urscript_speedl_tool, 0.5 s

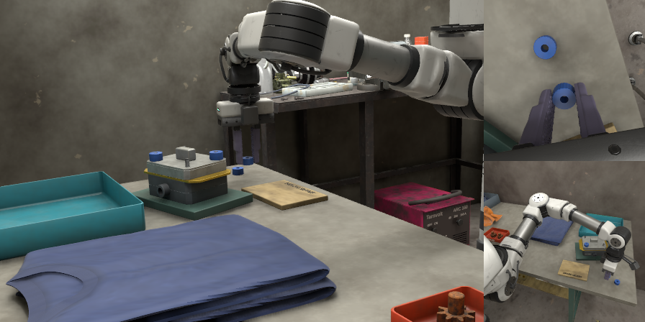R -4 282 1292, -1 100 1, 97 1 25, 24. Base. Camera 328, -1 22 98, 100 6 0

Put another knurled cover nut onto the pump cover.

speedl(in_tool([-0.020, -0.018, -0.150, 0.01, 0.01, -1.63]), a=5)
rq_move(255)
set_base([0.000, 0.000, 0.000])
